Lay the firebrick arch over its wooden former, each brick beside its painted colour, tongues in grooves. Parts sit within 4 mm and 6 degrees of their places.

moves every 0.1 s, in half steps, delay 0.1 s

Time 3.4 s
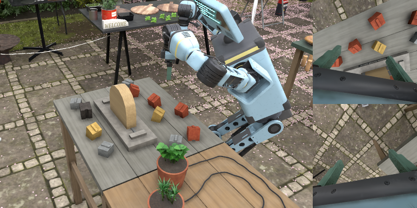C533 R546680692499600499495499400110e574645762 L522678590500600500495500400110e562641527

hold
R500496500e494506500 L500496500e494506500
R500486500e482518497 L500484500e487512500
R502472499e475516495 L500472500e484508500
R502460499e478504492 L502460499e484496503
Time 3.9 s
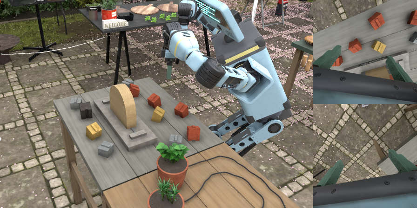C533 R546677692499600499495499400110e570647761 L522674590499600500496500400110e560643527

R500450500501500502500e481494490 L502450499500500503500e487488506
R500448500e482490489 L501448502e489484509
R500458500e489486491 L500458500e492480506
R500460500500500500500e494482492 L500460500e495476507
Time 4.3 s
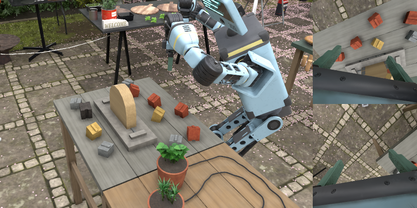C533 R546666692499600500495500400110e567645759 L522663590498600500496499400110e558639528

R502464499e495480494 L500462500e497476505
R502460499e498476494 L502460499e498472504
R500454500e502466493 L500454500e500468506
R500454500e507460496 L501454502e501466507
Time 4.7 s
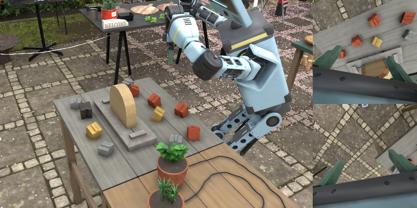C533 R546656692498600500495500400110e566638757 L523654590498600500496500400110e557633530

R500456500500500503500e512458498 L501456502e502466509
R500456500e512456495 L500456500e504464507
R502460499500500500500e513458497 L500460500e508464506
R500466500500500497500e513464497 L499466498e510466505
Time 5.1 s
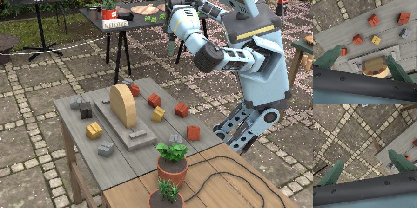C533 R546646692497600499495499400110e569629756 L523644590498600500496500400110e558624531

R498480501e513472497 L497480500e511472504
R496494501500500497500e513482500 L496494501500500497500e510482502
L496506501
R497506500
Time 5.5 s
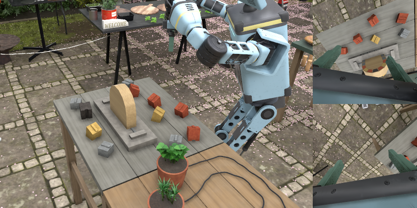C533 R546644692500600500495500400110e571625756 L522642590500600500496500400110e560620532

hold
hold
hold
B501500502
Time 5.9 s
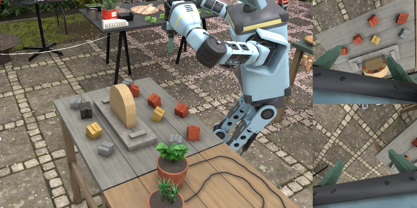C533 R546644692500600500495500400110e571625756 L522642590500600500496500400110e560621532

B502501508
R500498500 B504501516
B507502525
B510503533
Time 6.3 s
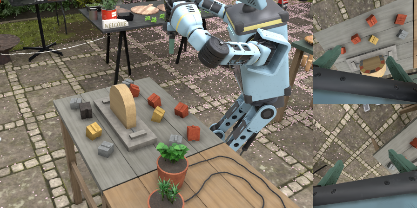C533 R542644688499600500500500400110e564625752 L523642584499600499500499400110e563621528

B512503541
B514504548
B516505555
B518505561
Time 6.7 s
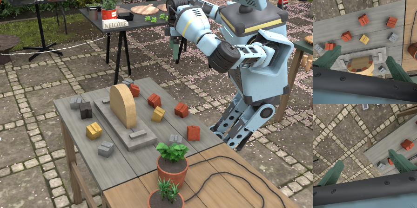C533 R530644671500600499514500401110e542625739 L526642566500600499515499401110e574621516

B519505566
B520506571
B521507575
B522507577
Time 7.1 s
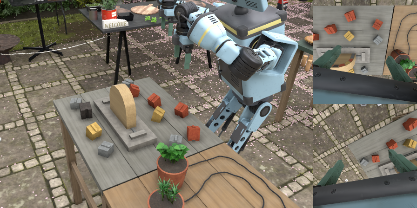C533 R516644644500600499535500406110e514625713 L535642541500600499536499407110e593621503

B523507579
B523508580
B523508581
B523507580
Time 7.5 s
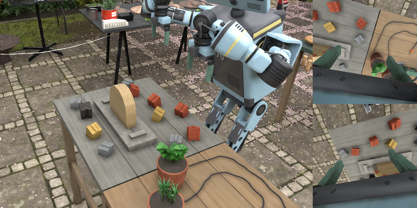C533 R509644610500600499557500418110e490625676 L553642515500600499558500418110e618621492

B522507578
B521507576
B520506571
B519506567
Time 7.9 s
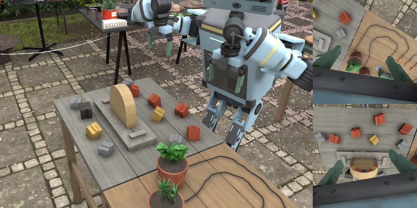C533 R510644578500600500575500434110e476625637 L575642495500600499575500434110e644621488

B518505562
B516505556
B514504550
B513503543
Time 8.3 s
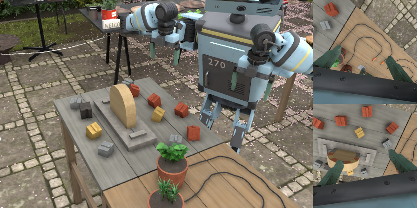C533 R516644554500600500585500448110e472625606 L594642483500600499586500448110e663621489

B510503535
B508502527
B505501518
B503501510
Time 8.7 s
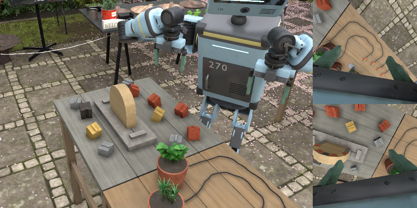C533 R520644542500600500590500455110e472625591 L605642479500600499590500456110e673621491

hold
hold
hold
hold
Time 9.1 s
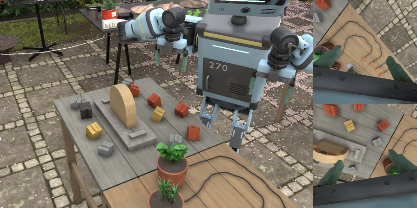C533 R520644542500600499590500456110e472625590 L605642479500600499590500456110e673621491

hold
R490516501498508501476e493498516
R477534501497516503500e486494533
R470544502495524504500e482490544
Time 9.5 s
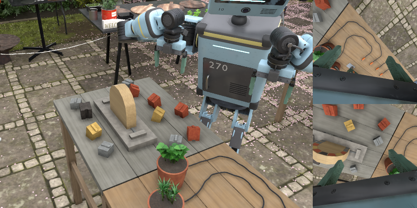C533 R518648542499600498587500451110e470624594 L605642479500600499590500456110e673620491

R466550503494530505500e482490550
R464548504493532504500e486492546
R467550504494532505500e485506539
R467552504495532507500
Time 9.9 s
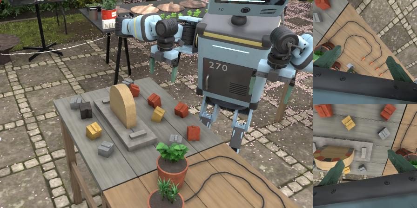C533 R511659542495600495573500431092e467624603 L605642479500600499590500456110e673621491

R465550506495532507500
R466550503495532507500
R467548499495528507500
R472540498497522505500
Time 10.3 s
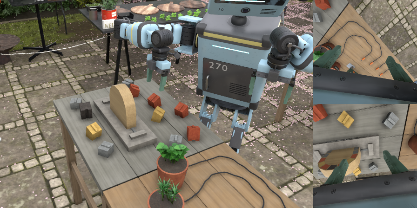C533 R503670543488599493554501416086e465629608 L605642479500600499590500457110e673621491

R477530498497516503500
R487516498498508501500
hold
R500500500
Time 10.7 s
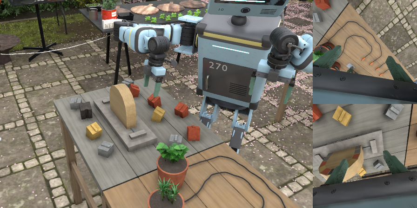C533 R500674542486599493548501412086e464631609 L605642479500600499590500457110e673621491

hold
R497502500500502500500
R484512487498508501500
R468526472500514503500
R454538458498522504500
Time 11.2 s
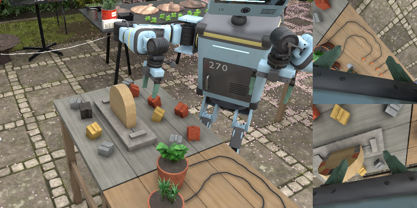C533 R496677540485599494543501410086e465632608 L605642479500600499590500457110e673621491

R442546450497528505500
R438550448497532505500e506514474
R440552451498534507500e510512465
R443550451498536507500
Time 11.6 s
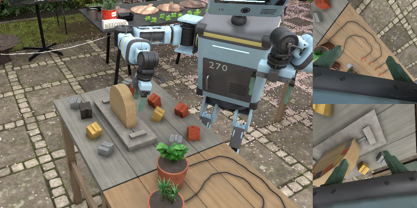C533 R483688528480598497520501402086e466635602 L605642479500600499590499456110e673621491

R445548450498536507500
R443548448498536507500
R443548448499534508500
R443548448499534508500
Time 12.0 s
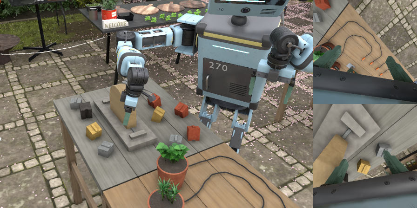C533 R471699517475597503493501400086e470640591 L605642479500600499590499456110e673621491

R443548448499534508500
R445546450500532506500
R447544450500528506500
R458538460500522506500
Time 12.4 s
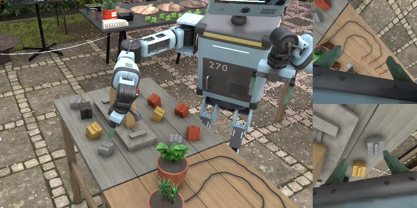C533 R458709506473596510469501405086e479646577 L605642479500600499590499456110e673621491

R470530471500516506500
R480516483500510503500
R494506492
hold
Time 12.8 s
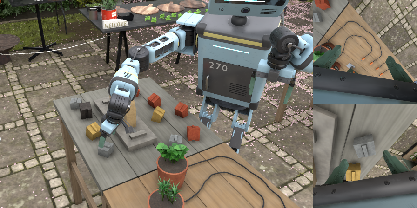C533 R454714502472595513461501408086e486649570 L605642479500600499590500456110e673621491

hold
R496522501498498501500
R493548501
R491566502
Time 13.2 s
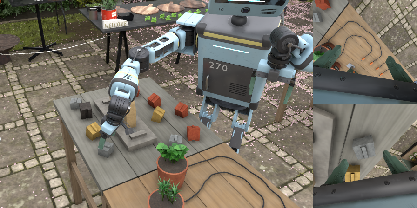C533 R453719503471595512462500408086e486651569 L605642479500600499590500456110e673621491

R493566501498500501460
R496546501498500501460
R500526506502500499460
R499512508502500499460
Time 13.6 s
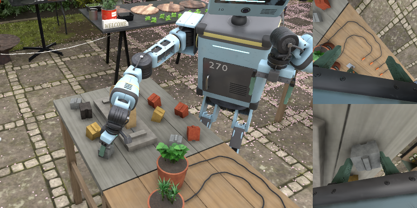C533 R452728502471595511462499408055e490657567 L605642479500600499590500457110e673621491

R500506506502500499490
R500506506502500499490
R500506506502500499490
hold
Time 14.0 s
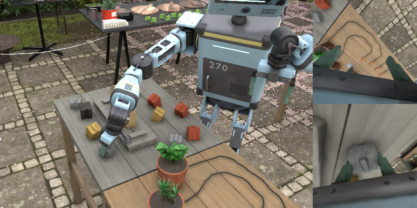C533 R452728502471595511462499407054e490657567 L605642479500600499590500457110e673621491

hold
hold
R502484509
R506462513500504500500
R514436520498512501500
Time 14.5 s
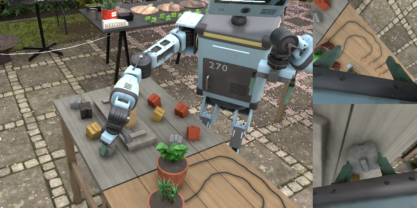C533 R453725503471595511461499408054e486654570 L605642479500600499590500456110e673621491

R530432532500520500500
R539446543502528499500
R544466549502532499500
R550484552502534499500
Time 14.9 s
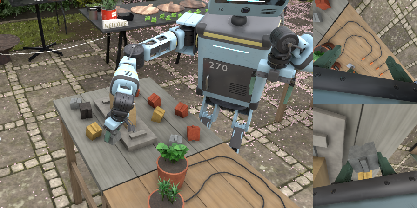C533 R461714512474595516444499417054e478648579 L605642479500600499590500457110e673621491

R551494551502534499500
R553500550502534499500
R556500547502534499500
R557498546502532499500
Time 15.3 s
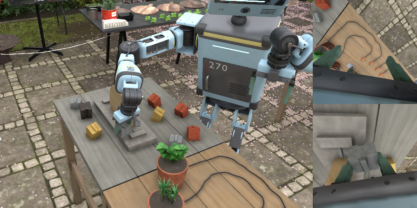C533 R472713523479595523425500434054e474649586 L605642479500600499590500456110e673621491

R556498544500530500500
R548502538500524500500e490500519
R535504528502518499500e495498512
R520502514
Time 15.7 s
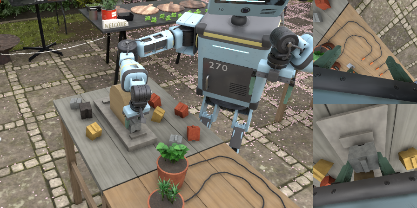C533 R482713531484595527414500449054e471649590 L605642479500600499590500457110e673621491

hold
hold
hold
R494504508
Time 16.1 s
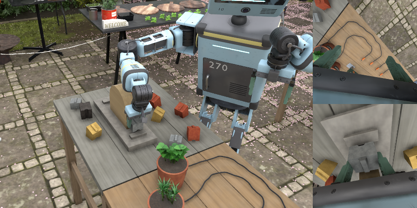C533 R483713532485595527414500449054e471649590 L605642479500600499590500456110e673620491

R487508516
R487514516497500500500
R494516508
R498518504
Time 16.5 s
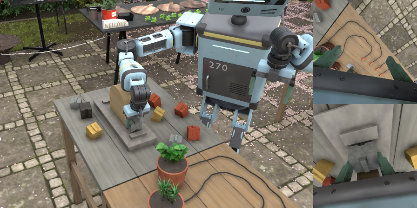C533 R481716535485595526414500449054e470650594 L605642479500600499590500456110e673620491

R500518500
R500516500
R500512500
R500510500
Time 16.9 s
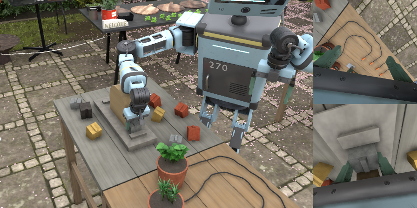C533 R481720535485595526414500449054e470652594 L605642479500600499590500457110e673620491

R500506500
R500502500
hold
hold
R500504500500500500513
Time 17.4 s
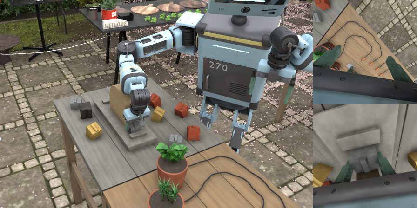C533 R481721535484595526414500449054e471652593 L605642479500600499590500456110e673620491

hold
hold
hold
R503486497500500500518
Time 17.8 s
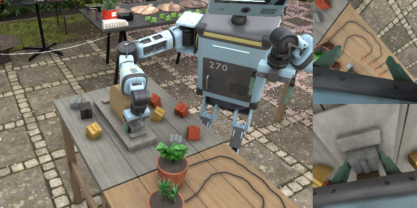C533 R481721535484595526414500449067e471652593 L605642479500600499590500456110e673620491

R506464492
R522446479499506498500
R542436467496518498500
R560444460493528498500
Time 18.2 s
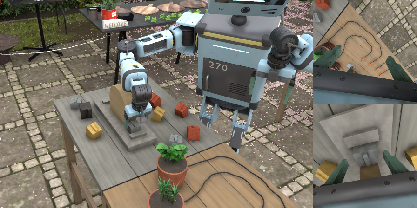C533 R486711531487596525411500455085e472649590 L605642479500600499590499456110e673620491

R573466459493534498500
R580488471493536498500
R585508486492536496500
R584518491490536498500
